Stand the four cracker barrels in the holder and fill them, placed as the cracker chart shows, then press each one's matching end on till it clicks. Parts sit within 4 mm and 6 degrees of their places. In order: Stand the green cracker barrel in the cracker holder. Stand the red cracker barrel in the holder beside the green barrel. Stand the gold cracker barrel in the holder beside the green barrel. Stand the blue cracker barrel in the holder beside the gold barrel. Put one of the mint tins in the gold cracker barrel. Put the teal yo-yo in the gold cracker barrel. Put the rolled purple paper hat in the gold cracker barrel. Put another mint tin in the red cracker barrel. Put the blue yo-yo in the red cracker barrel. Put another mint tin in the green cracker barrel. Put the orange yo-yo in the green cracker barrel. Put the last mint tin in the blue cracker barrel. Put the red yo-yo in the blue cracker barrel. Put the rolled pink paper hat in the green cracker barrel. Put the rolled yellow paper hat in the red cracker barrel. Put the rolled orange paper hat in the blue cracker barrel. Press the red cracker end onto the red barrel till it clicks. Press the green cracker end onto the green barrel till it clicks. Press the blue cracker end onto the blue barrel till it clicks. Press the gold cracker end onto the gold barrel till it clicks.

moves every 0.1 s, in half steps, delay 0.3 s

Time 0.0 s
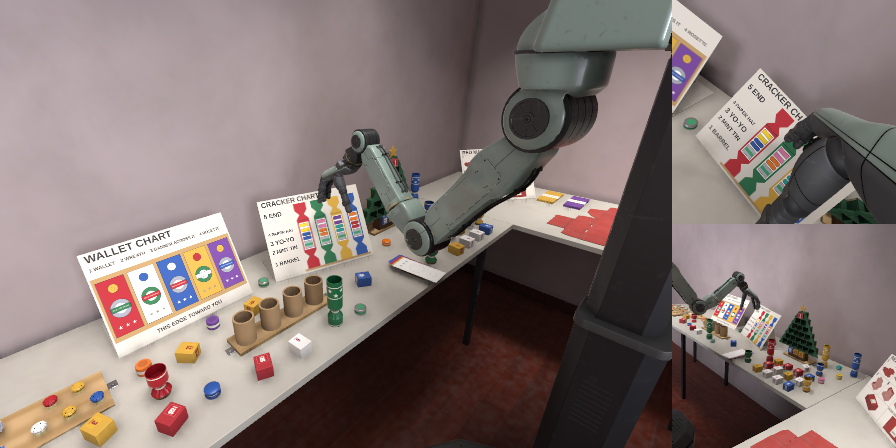C524 R495610535500600500431500573115t519487648i527625649m505626650r484626645e558604459

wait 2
Ri501500500m501500500r500488501
Ri502500500m502500500r500451492
Ri503500500m502500500r502431465
Rm502500500r503443438
Rr504475447
hold
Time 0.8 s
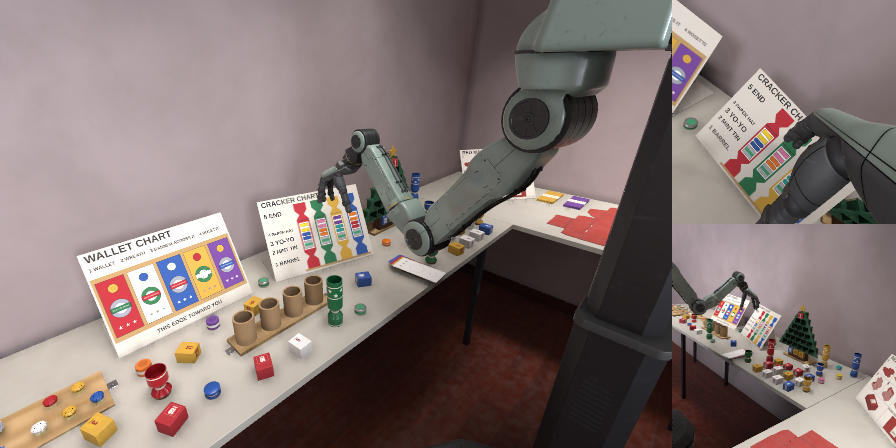C524 R495610535500600500431500573115t519487648i529625649m507626650r483573634e558604459

Rr500500492
Ri500499500
R501500484500498500500t500504501i500494501m500496500
R502500459500494500500t500507501i500491501m500493500
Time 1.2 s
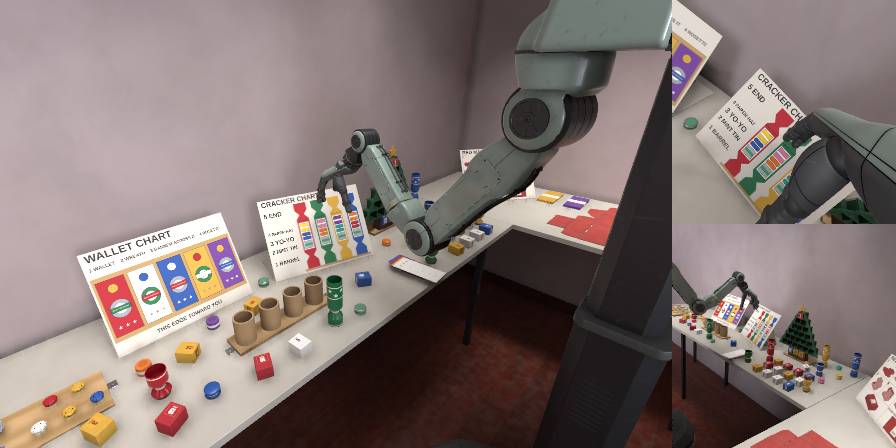C524 R495610535500600500431500573115t519487647i530625649m508626650r487548581e558604459

R503500432500490500500t500509501i500489500m500490500
R505500411500488500500t500510500i500490500m500490500
R506502399500486500500t500510500i500490500m500490500
R506504395498484498500t500510500i500490500m500490500
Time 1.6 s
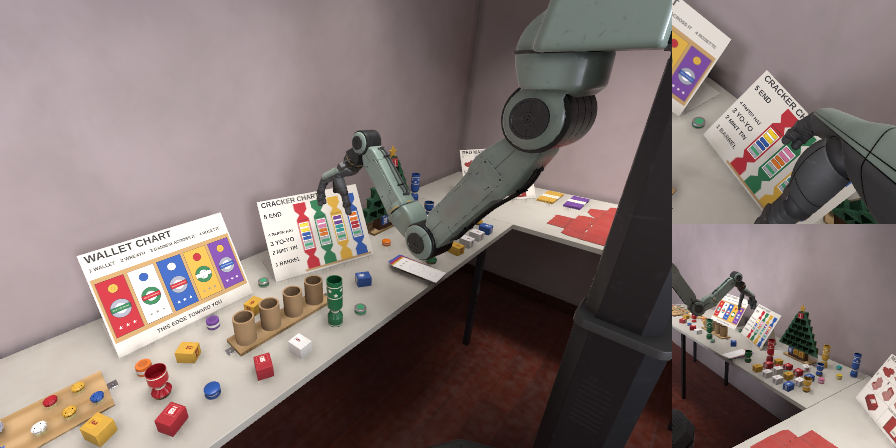C524 R495610526500600500428500570103t520494649i530614650m508618650r487548580e559607454

R505508393498484498500t500510500i500496500m500489500
R505510393498484500500t500505500i500496500m500495500
R505514391498484498500t500504500m500496500
R505516393498486498500t500503500
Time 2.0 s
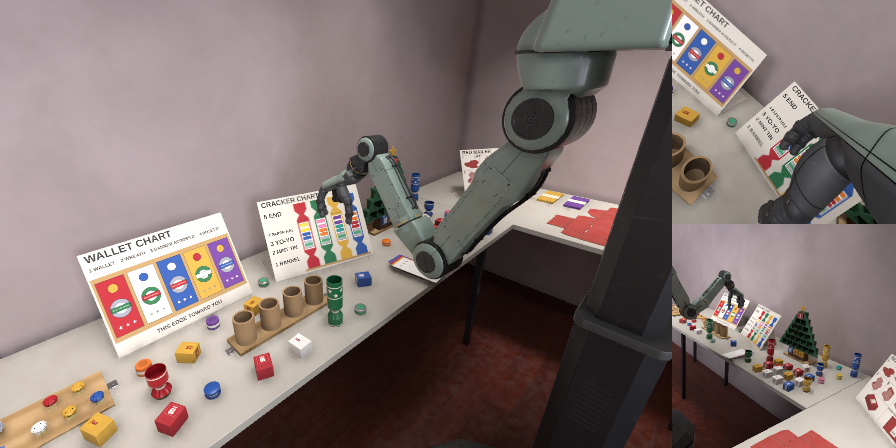C524 R496611504500600501421499561077t520507649i530603650m508605650r487548580e563614441

R506524395498486498500t500513500i500494500m500493499r500500497
R504532399498484500500t500501500i501500500m500499500r499500500
R503538414498486500500r500500501
R504546430496490499500i500503500
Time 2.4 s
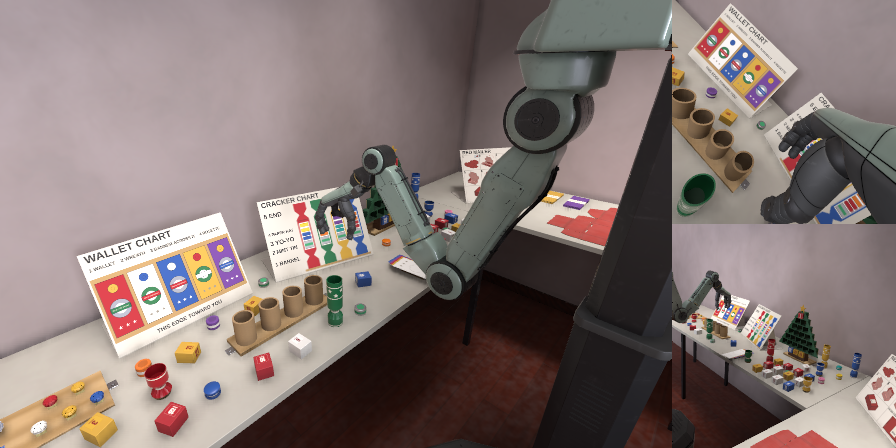C524 R497615480500600501415500552066t520514649i530599650m508600650r487548579e570620428

R503548455496494499500
R500542478498496500500
R500528492
R501512496
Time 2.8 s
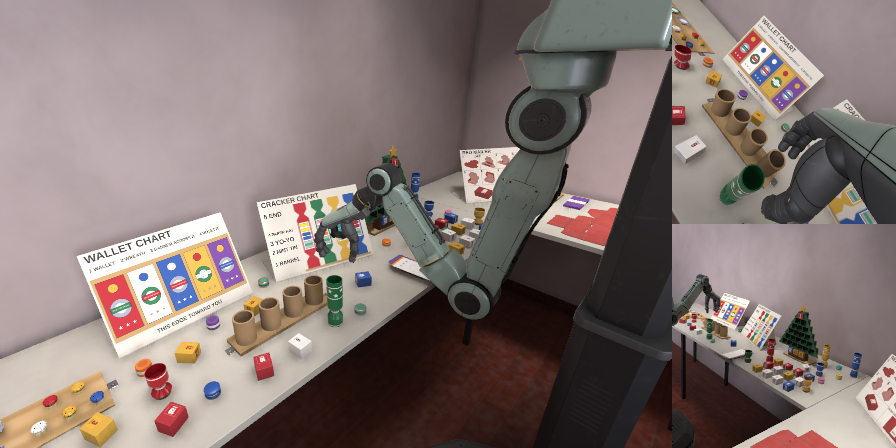C524 R498624465501600500411500545069t520512649i531601650m508600650r487548580e579623417

hold
hold
R498502500
R488520500
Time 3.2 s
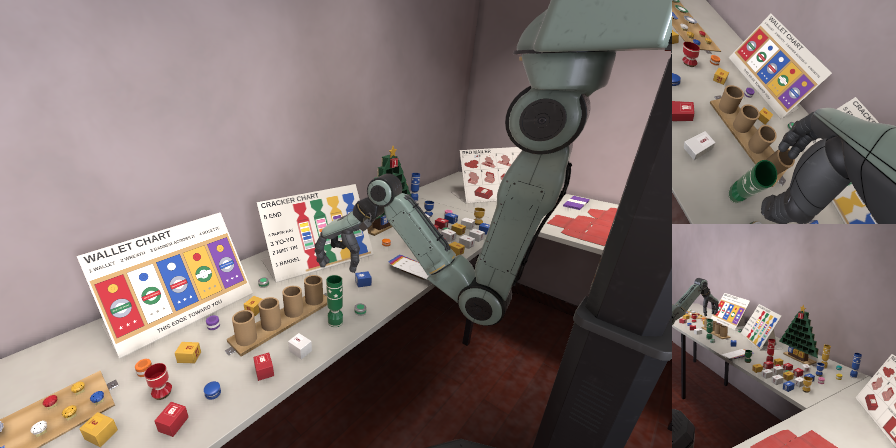C524 R498628463500600500411500545069t520512649i531601650m508600650r487548580e582623415

R480542500
R484558499
R492566500
R498556498
R502540500
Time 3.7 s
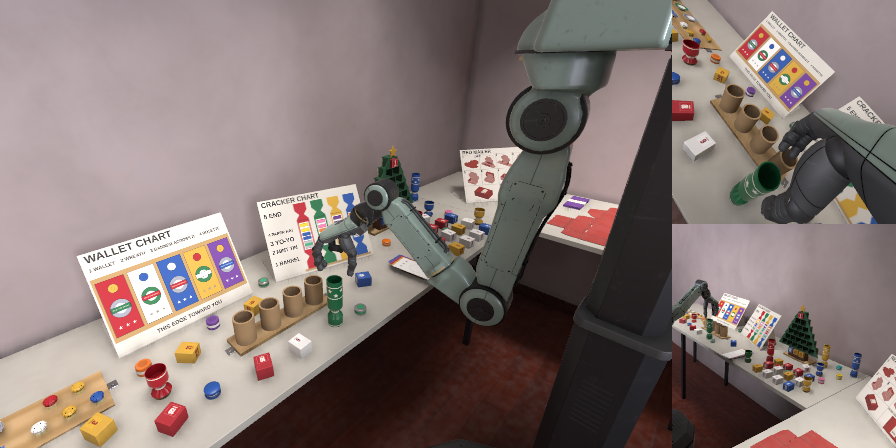C524 R495634463501600499410501545069t520512649i531601650m508600650r487548580e584624413

R502522500502500502500
hold
hold
hold
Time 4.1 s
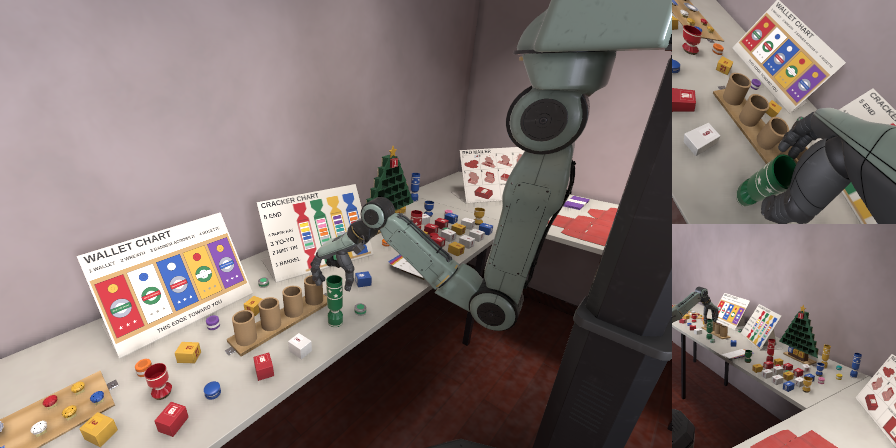C524 R495645463500600500411501545069t520512649i531601650m508600650r487548580e588624410

Rt500502500i500499500m500498500
Rt500505500i500495500m500495500
Rt500505500m500495500
Rt500505500i500495500m500495500
Rt500504500i500495500m500495500
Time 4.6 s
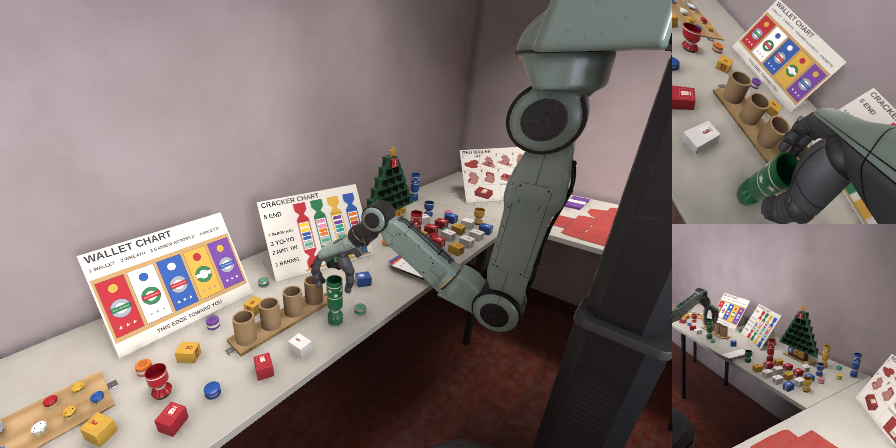C524 R494645463500600500410500545067t520513649i530600650m508599650r487548580e588624410

Rt500504500i500495500m500495500
Rt500504500i500495500m500495500
Rt500504500i500494500m500495500
Rt500504500i500494500m500495500
